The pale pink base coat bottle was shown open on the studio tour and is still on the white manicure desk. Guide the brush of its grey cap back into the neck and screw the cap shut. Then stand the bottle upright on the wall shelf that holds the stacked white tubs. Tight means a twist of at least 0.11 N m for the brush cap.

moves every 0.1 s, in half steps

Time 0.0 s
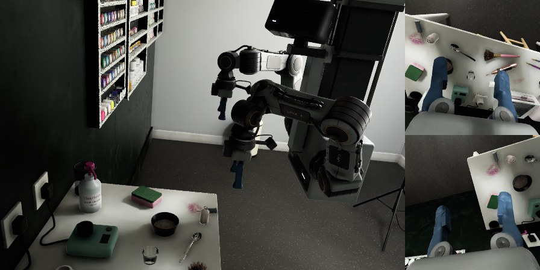C522 R526597535500600500500500400072e581551562 L535615457500600500500500400072e585556432

hold
B500498504
B499493515
B499486529
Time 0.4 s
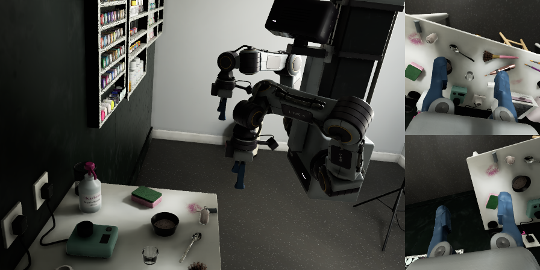C522 R526597534500600500503500400072e581551563 L537615457500600500503500400072e587556432

B498479544
B498474556
B498470565
B498466571
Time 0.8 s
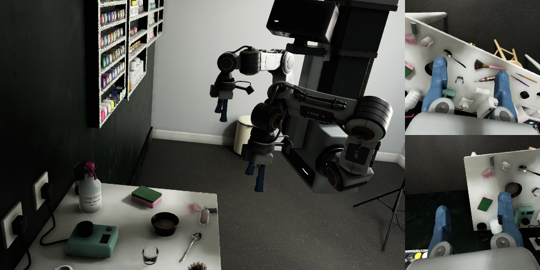C522 R525597530500600500519500402072e575551567 L549615456500600500519500402072e601556439

B498465575
B498465575
B498467571
B498470565
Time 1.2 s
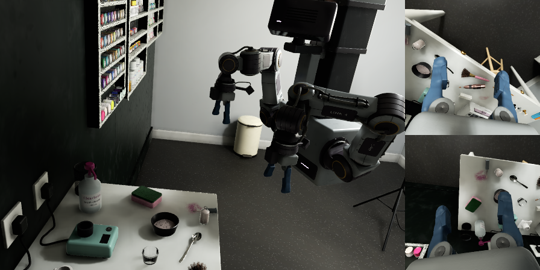C522 R525597526500600500538500407072e566551571 L563615457500600500538500407072e619556452

B498474556
B499479544
B499486529
B500494514
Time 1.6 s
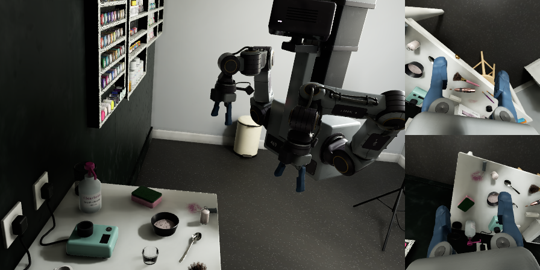C522 R526597523500600500550500413072e560551573 L572615460500600500550500414072e628556462

hold
hold
hold
hold
hold
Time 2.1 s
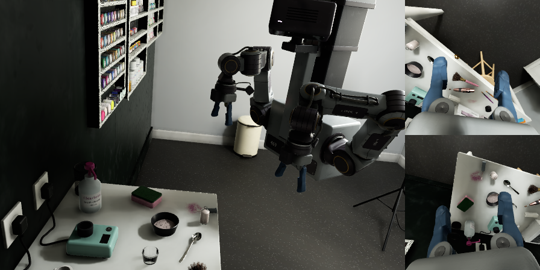C522 R526597522500600500550500413072e560551573 L572615459500600500550500414072e629556462

R498506500497504496476 L500500500500542500465e507488517
R498512500495510493500 L500500500500586500500
R494524499492520485500 L500500500500618500500
R492532497487528480500 L500500500500628500500e504490516
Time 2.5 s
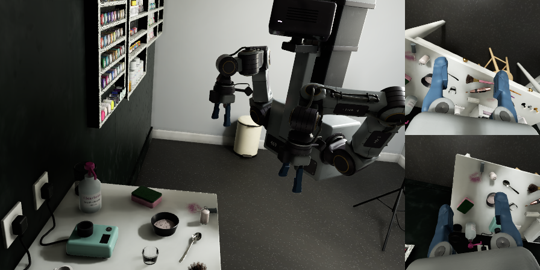C522 R525599522504600497546496411059e556551575 L572615459500600500514500401067e630554465

R490538497484534476500 L500500500500628500500
R490540497484536474500 L500500500500630500500
R490540497484536474500 L500500500500630500500e504492514
R490540497482536474500e418542558 L500500500500630500500e503496508
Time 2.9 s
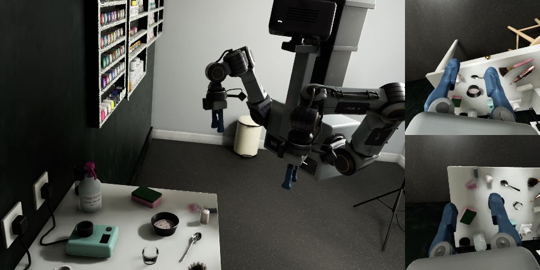C522 R524606521517598487525483405048e541556582 L572615459500600500441500419037e630553468

R488540498482538474500 L500498500500630500500e500500498
R490540497482536472500 L500500500500624500500
R488540498482536472500 L496504503497602505500
R488540498482536472500 L493508507495576509500e517506491
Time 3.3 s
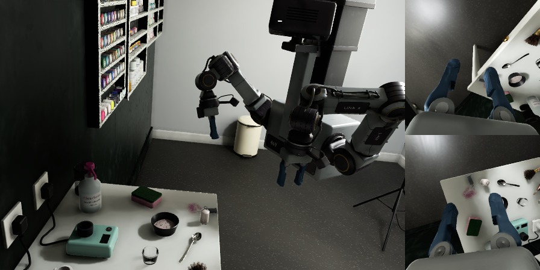C522 R522613521527592472500471404048e528565592 L572615459500600500402500478037e630552468

R488538498482536474500 L486516516494556517500e522518473
R487538496484536474500 L479524523493546521500e520530457
R488538498484536474500 L468534533494542525500e510538446
R488540498482538474500 L463544540492542525500e498542444
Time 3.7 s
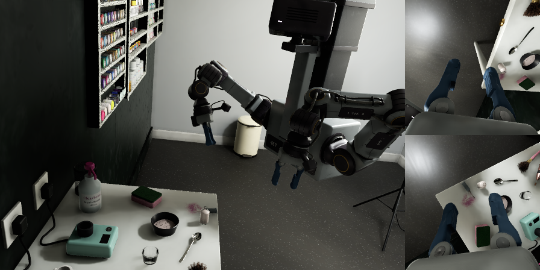C522 R520619520533584457475464410048e519576601 L569619463489599498401489510037e634556462

R488540498482538474500 L456552547490542526500e483540450
R486540498482536472500 L453558553486540526500e473530466
R486540498482536472500 L450560556486540526500
R486538498482536472500 L448562558483538525500
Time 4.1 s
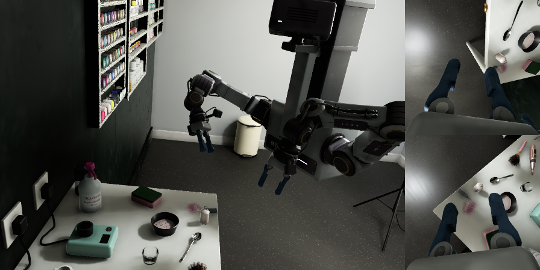C522 R517626520534573441450461422048e515588610 L561628471473596495409477535037e629562456

R486538498482536474500 L448562558483538525500
R486538498484536474500 L448562560481538525500
R484540498484536474500 L448562560481540525500
R484540498482536474500 L450562560479538525500
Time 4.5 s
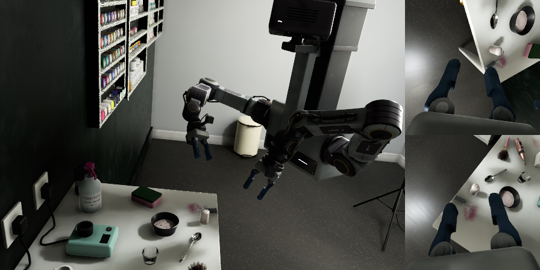C522 R515633519531562428429464439048e514598617 L552639481459591492424470557037e618562458

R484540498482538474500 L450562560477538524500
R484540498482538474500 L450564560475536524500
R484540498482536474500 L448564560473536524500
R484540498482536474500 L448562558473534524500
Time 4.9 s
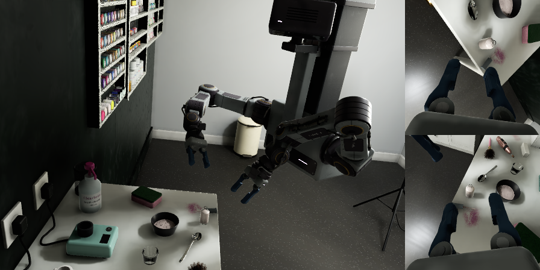C522 R512640519522549416413471460048e516606624 L543650491445583490442470576037e602564464

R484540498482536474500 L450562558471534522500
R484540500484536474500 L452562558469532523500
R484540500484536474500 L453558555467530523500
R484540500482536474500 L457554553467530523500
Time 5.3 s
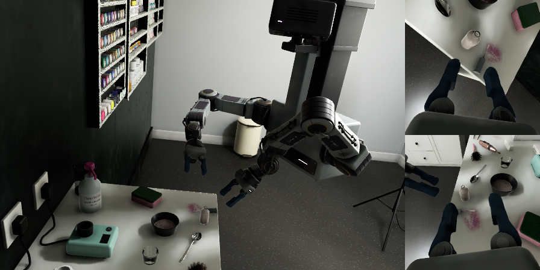C522 R509646519510538408403482482048e518612627 L535660501432573488462479590037e584570477

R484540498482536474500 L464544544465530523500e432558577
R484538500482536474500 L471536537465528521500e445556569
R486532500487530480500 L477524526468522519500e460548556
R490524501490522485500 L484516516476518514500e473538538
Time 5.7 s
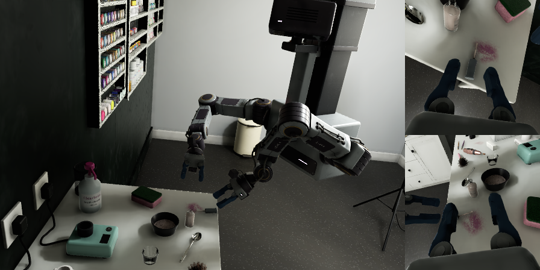C522 R506653519495529404400496504048e519618629 L529666508422561487479494598037e574579490

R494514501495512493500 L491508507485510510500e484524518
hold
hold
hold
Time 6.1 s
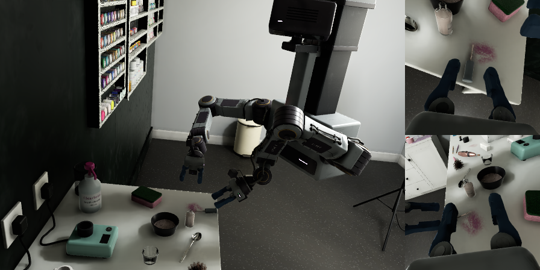C522 R505654519491527404400500509048e519620629 L528667509419557487484500599037e572582492

L500500500
hold
L498502500
L498506500
L494516499
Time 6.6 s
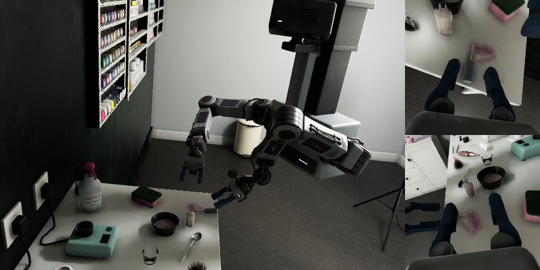C522 R505654519491527404400500509048e519620629 L528668509419557487483500599037e572583492

L492526497
L488534498
L486538498
L488536498
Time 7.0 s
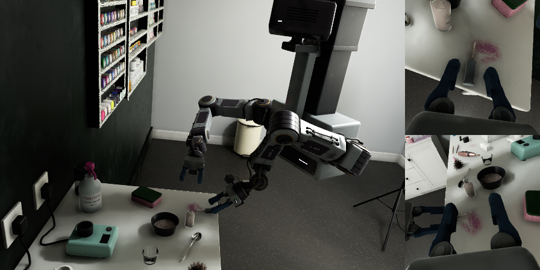C522 R505654519491527404400500509048e519620629 L526674508419557486483500599037e570587493

L492526497
L496516499
hold
hold
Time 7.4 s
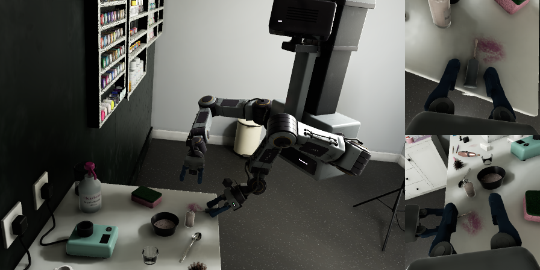C522 R505654519491527404400500509048e519620629 L525677508419557487483500599037e569589493

hold
L500500500500500498463
hold
hold
hold
